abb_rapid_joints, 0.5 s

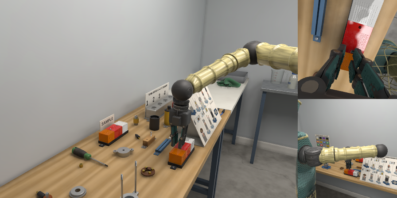R joints 91 56 72 123 80 75 158, 596 -221 953, 1 0 -100, -100 0 -1, 19. Torso joints 773. Camera 284 647 1435, 45 -84 -31, -88 -48 3
MoveAbsJ [90.5,56.4,72.0,123.1,80.2,75.1,158.2], vmax, fine, tool0;
g_MoveTo 19.0;
Set_torso [773.2];

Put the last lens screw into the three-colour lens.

MoveAbsJ [92.3,57.1,71.0,118.7,82.9,74.3,102.7], vmax, fine, tool0;
